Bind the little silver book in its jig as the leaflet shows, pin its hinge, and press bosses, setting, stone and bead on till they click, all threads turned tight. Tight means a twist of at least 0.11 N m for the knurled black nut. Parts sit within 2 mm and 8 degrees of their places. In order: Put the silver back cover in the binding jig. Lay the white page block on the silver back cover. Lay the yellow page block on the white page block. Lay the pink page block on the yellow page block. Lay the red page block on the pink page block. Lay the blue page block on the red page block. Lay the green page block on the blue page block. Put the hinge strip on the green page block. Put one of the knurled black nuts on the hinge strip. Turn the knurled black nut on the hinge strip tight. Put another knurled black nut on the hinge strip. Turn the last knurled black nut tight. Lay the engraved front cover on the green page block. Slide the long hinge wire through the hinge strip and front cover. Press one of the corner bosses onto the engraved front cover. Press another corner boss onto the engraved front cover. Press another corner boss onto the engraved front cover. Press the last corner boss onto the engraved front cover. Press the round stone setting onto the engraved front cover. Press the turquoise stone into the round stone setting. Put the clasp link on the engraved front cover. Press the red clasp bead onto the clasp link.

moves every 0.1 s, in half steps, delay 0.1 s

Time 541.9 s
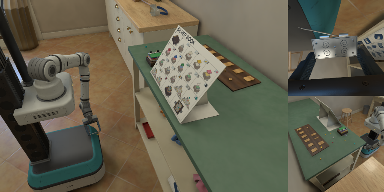C540 R405802499538550422590500544080e389684569

R494500499500536500500
R494500501500536500500
R494500501500534500500
R496500501500534500500
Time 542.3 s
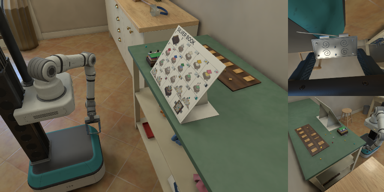C540 R403802499517550415598500520080e400682566

R495500503498536500500
R495500505498536500500
R495500505500536500500
R497500506500534500500
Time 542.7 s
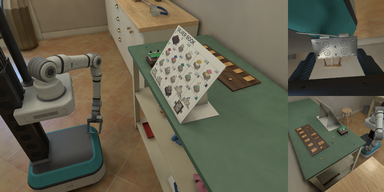C540 R402802500495550413600500494080e411681561

R497500506500534500500
R497500506500536500500
R497498506500536498500
R499500506500536498500
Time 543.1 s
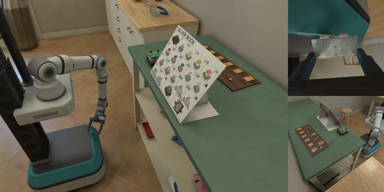C540 R401802501473550418595500469080e421681555

R499500506500534500500
R499500506500534500500
R499500506500536500500
R499500506500536500500
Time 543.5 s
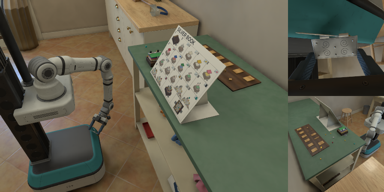C540 R401802503453550427584499446080e431680547

R499500506500536500500
R499498506500534500500
R499498506500534500500
R501500506500536500500
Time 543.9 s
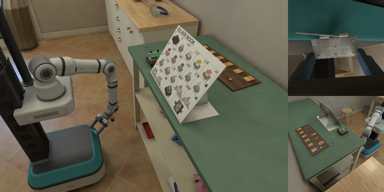C540 R401802504436550442567500426080e439680538

R501500506500536500500
R501500506500536500500
R501500506500534500500
R503500505500534500500
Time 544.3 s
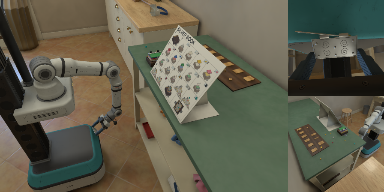C540 R401802506423550461545500411080e446680528

R503500505500536500500
R503500505500536500500
R503498505500536500500
R503498505500534500500
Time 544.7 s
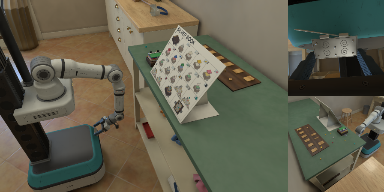C540 R402802507415550482521500402080e451680517

R503500505500534500500
R503500505500534500500
R503500505500532500500
R504500503500524500500
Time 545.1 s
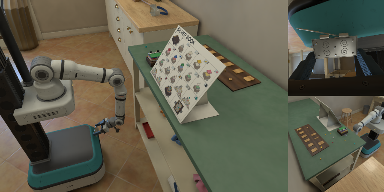C540 R403802508414550504496500400080e456680506

R502500502500514500500
hold
hold
hold
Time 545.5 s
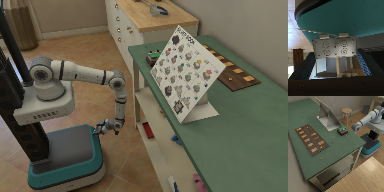C540 R404802508415550514484500401080e457680501

R500494500
R500488500
R502478500
R506470501498496498500
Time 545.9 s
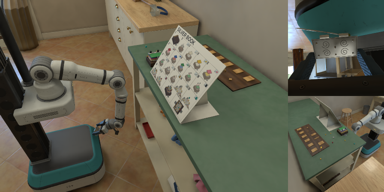C540 R404801508415550514484500401080e457679501

R521468507497488490500
R535472511499478480500
R550472517500468472500
R560470521501462468500
